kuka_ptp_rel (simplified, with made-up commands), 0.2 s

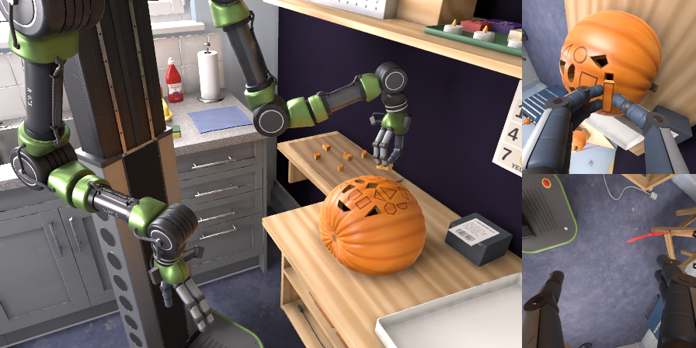R joints -7 -31 117 5 -107 16, 258 -203 67, 30 -6 -95, 94 -14 31, 126, tips 0 -75 146, 12 74 147, -12 74 147. L joints 34 12 102 4 -95 -142, 487 414 227, 5 -50 -86, 42 79 -44, 10, tips 0 12 145, 12 -15 146, -12 -15 146. Torso joints 815. Base. Camera 728 -598 778, -48 71 -52, 84 55 -1

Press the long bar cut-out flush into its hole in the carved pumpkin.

L: PTP_REL {A1 -0.43, A2 -0.71, A3 -0.23, A4 0.17, A5 0.85, A6 -0.59}
L: GRIP(0.0)
